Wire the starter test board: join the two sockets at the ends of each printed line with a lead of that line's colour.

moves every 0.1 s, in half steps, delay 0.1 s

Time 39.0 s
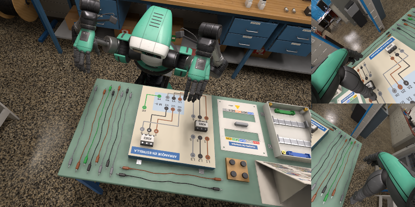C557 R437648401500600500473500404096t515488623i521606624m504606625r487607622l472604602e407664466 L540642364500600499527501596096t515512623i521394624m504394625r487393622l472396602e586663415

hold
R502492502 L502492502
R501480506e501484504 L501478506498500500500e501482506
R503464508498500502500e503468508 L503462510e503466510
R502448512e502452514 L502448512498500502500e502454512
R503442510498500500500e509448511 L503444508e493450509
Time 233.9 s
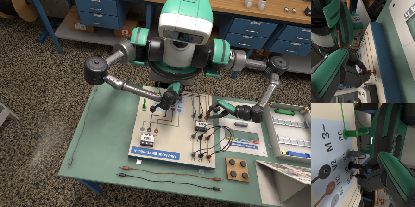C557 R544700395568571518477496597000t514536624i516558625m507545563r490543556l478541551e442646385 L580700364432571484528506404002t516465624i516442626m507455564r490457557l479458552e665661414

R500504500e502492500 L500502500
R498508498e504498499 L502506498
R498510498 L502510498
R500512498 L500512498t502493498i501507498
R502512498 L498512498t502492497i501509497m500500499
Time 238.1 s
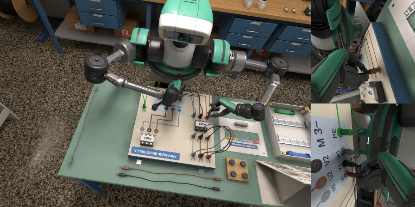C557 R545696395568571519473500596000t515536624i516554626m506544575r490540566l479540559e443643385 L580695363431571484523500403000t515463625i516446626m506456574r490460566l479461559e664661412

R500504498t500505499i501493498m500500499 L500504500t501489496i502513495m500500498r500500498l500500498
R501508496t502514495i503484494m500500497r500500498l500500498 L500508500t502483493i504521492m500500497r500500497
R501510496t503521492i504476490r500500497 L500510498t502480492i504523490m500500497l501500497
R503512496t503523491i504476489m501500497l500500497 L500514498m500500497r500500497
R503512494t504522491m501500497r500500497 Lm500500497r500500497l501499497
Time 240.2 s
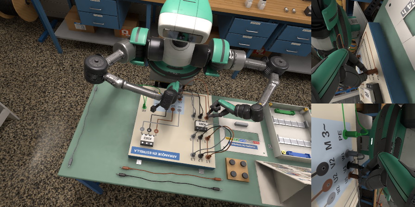C557 R544699395569570519474500596000t512536625i517549625m506544569r490541561l479540555e442645385 L580698364431570483523500403000t511462623i517447626m506455562r490457556l478459551e664661413

R494472501t504501499i499505500m500500503r500500502l500500502 L510474503t504497498i500503497m500503504r500501504l501501503
R482456498t502495499i497514501m500500504r500499504 L523456507t503507500i499491499m500501510r500502508l501502507
R470440496t501491500i498516501m500500504l500500502 L535432507t501509501i497489500m500500509r500501505l500501504
R465424493t500492500r500500502 L540414505t500510502i497487501m500499507l500501502
R463404489r500500501l500500502 L532396490t500505501i498494501m500500502r500500502l500500502
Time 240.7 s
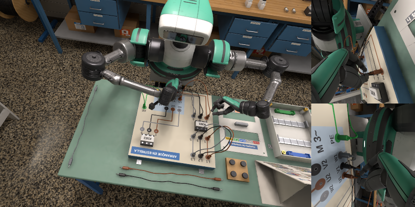C557 R540689394568571518474500596005t515532624i515561625m506544574r490540565l478540558e438640390 L585688365431571483523500403006t515468624i516439625m506456572r490459563l479460557e665660417

R466390485e482464532 L520386474i499499500m500500501r500501503
R474386486e490458529 L494386455
R483394490l501499501 L472396438500502500500l500500501e475480400
R493410493e505476509 L454420423l500500501e464470394
R497430496e507480505 L447444416
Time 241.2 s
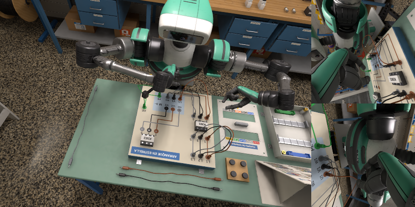C557 R533662391568571518474500596009t515529624i515563625m506544575r490540566l479539560e436631397 L585660355431571484523500403010t515471624i515436625m506456574r490460566l478461559e660655398

R498462498 L452472423
L462488438
R502500500 L476498465
hold
hold
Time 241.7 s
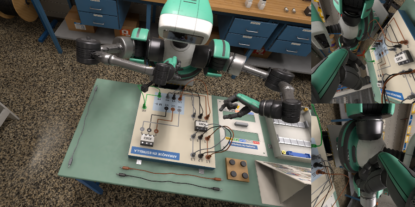C557 R532655391568571519474500596009t515529624i515563625m506544575r490540566l479539560e437630397 L576655340431571484523500403010t515471624i515436625m506456574r490460566l478461559e652652385

hold
hold
B497494500
B493483500
B488470500
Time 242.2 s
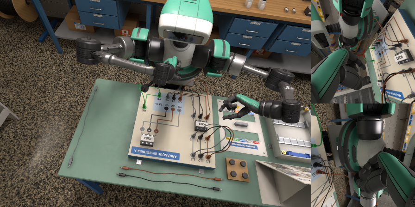C557 R532655391568571519474500596009t515529624i515563625m506544575r490540566l479539560e434630398 L575655341431570484523500403010t515471624i515436625m506456574r490460566l478461559e650652387

B485460499
B482454499
B481453499
B482456500
B484462500
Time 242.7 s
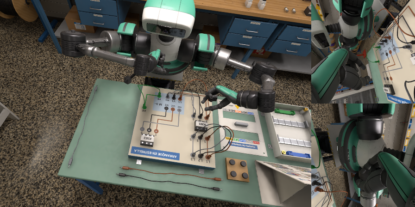C557 R511655404568571518474500597009t515529624i515563625m506544575r490540566l479539560e414630411 L554654353431571484523500403010t515471624i515436625m506456574r490460566l478460559e629652399

B488471500
B493483500
hold
hold
hold
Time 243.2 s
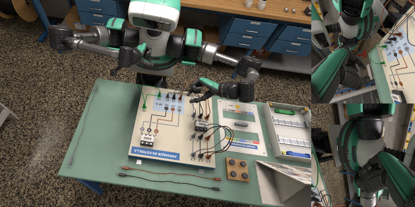C557 R501655410568571518474500597009t515529624i515563625m506544575r490540566l479539560e406630415 L544654359431571484523500403010t515471624i515436625m506456574r490460566l478460559e622652404

hold
hold
hold
hold
hold
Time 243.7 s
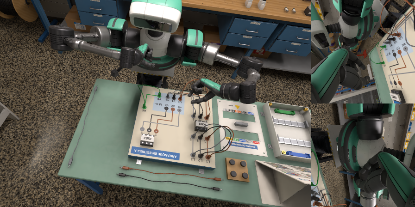C557 R502655409568571518474500597009t515529624i515563625m506544575r490540566l479539560e406630415 L545654359431571484523500403010t515471624i515436625m506456574r490460566l478460559e622652403

hold
hold
hold
Le501490504
Re499494504 Le503478508
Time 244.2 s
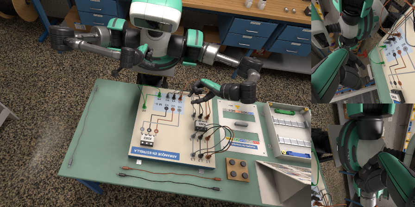C557 R502655409568571518474500597009t515529624i515563625m506544575r490540566l479539560e406629415 L545655359431571484523500403010t515471624i515436625m506456574r490460566l478460559e622652404

Le502472514
Re501508496 Le502474512
Le500470512
Le500468514
Le498470512
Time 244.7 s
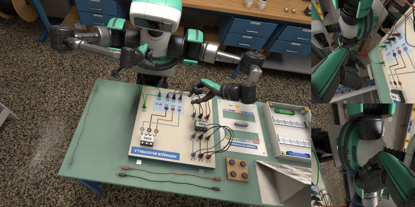C557 R502655409568571518474500597009t515529624i515563625m506544575r490540566l479539560e406630415 L545655359431571484522500403010t515471624i515436625m506456574r490460566l478460559e622644407

Le498472512
Le496470512
L500498500e496466514
Le494464513
Le492462515
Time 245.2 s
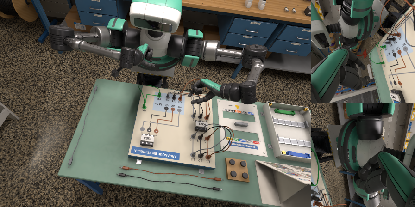C557 R502655409568571518474500597009t515529624i515563625m506544575r490540566l479539560e406629415 L545655359431571484522500403010t515471624i515436625m506456574r490460566l478460559e622636410

Le490460515
hold
Le495484505
hold
hold
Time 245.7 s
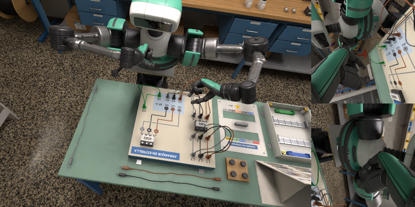C557 R502655409568571518474500597009t515529624i515563625m506544575r490540566l479539560e406630415 L545655359431571484522500402010t515471624i515436625m506456574r490460566l478460559e620630412

hold
R481506487495498495500 L489492480489502505500e496506487
R461512473485498488500 L475484460474506511500e490510472
R437522455477496479500 L462480440461512517500e483514461
R423526445467494471500 L454478433451516520500e482518457
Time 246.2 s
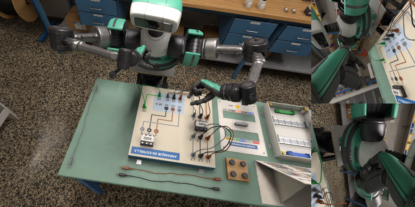C557 R498656405572568515473508596009t515529624i515563625m506544575r490540566l479539560e401633419 L542652353427565479519490402010t515471624i515436625m506456574r490460566l478460559e618632407

R415530440460494466500 L454482433447518519500e481516461
R415530440456494466500 L458484438443518517500
R419532443452494465500 L459490442444520515500
R423528443450494467500 L459492444444522513500
R429528446447496471500 L459496446444522511500
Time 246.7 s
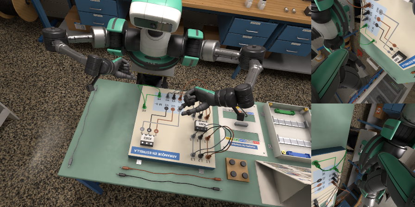C557 R477663390589546498476550584009t515529624i515563625m506544575r490540566l479539560e387646433 L530647337414540468508448415010t515471624i515436625m506456574r490460566l478460559e612633399

R430526448447496475500 L459500448442522508500
R434526453444498478500 L460502448443522506500
R436524453444500482500 L460506450443524504500
R438524453441500486500 L460510452443526503500e475498478
R438522453441502488500 L460514454445526501500
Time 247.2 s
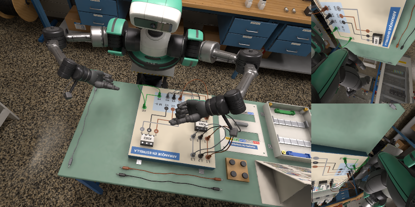C557 R460669377596522484488586549009t515529624i515563625m506544575r490540566l479539560e381655448 L519647324405518473497414449010t515471624i515436625m506456574r490460566l478460559e606634393

R440522454440504494500 L461516457446526499500
R442520454441504502500 L461520460446526497500
R441520456440504508500 L461522462444526497500
R441518456442506512500 L459524462444528495500
R441518456443508517500 L460528464446528493500
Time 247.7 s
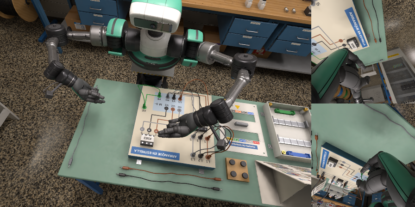C557 R444674364596511474489599500009t515529624i515563625m506544575r490540566l479539560e380659461 L508652314401511490490401497010t515471624i515436625m506456574r490460566l478460559e599637387

R442518454446508523500 L460530466447528491500
R442518454450508530500 L460534468447530491500
R442518454453510534500 L460534470449530489500e468510480
R442516454456510541500 L461538475449530487500
R440516454460508545500 L461538477447530487500
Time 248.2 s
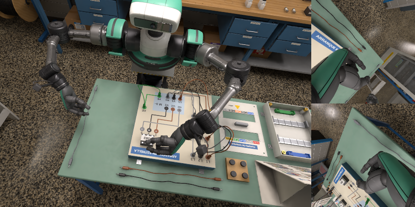C557 R428679352590519462465584459009t515529624i515563625m506544575r490540566l479539560e380660466 L498660306402519511488412545010t515471624i515436625m506456574r490460566l478460559e591640381

R440516452465508548500 L460544481447530487500
R438518447469508550500 L462546483449528487500
R437516445475508553500 L465552489450530485500
R433518445478508556500 L466554496450530485500
R429518440484506556500 L468558500450530483500
